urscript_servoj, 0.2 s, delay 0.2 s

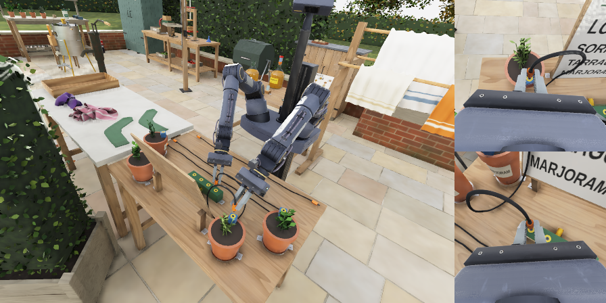R joints -19 68 -3 74 -29 2 6, 675 71 106, 58 40 -71, 57 -82 0, 14. L joints 2 58 -9 55 1 22 -18, 791 270 201, 70 -6 -71, -9 -100 -1, 14. Torso joints 531. Base. Camera 1210 541 759, -64 -51 -57, -66 74 8
servoj([-0.3371, 1.1782, -0.0523, 1.2963, -0.5041, 0.0338, 0.1106]) # right
rq_move(222) # right
servoj([0.0383, 1.0062, -0.1658, 0.9553, 0.0123, 0.3765, -0.3191]) # left
rq_move(222) # left
set_torso([0.531])
set_base([0.000, 0.000, 0.0000])

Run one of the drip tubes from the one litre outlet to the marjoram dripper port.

servoj([-0.3373, 1.1862, -0.0559, 1.2951, -0.5030, 0.0263, 0.1116]) # right
rq_move(254) # right
servoj([0.0399, 1.0089, -0.1643, 0.9610, 0.0125, 0.3679, -0.3202]) # left
rq_move(254) # left
set_base([0.000, 0.000, 0.0001])
